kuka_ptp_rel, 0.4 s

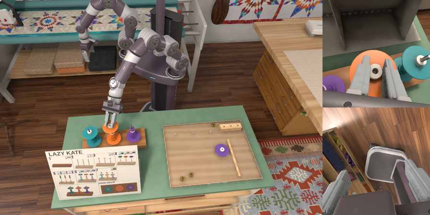R joints 58 -16 45 109 0 42 10, 205 -419 1030, 0 0 -100, -93 -38 0, 94. L joints -21 30 10 97 -81 23 -74, 606 76 1062, 68 16 -71, 23 -97 1, 23. Torso joints 735. Base. Camera 993 588 2021, -53 -28 -80, -50 87 2

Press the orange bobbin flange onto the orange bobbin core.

L: PTP_REL {A1 -0.12, A2 0.38, A3 1.75, A4 -0.78, A5 -3.07, A6 -0.09, A7 3.44}
L: GRIP(0.5)
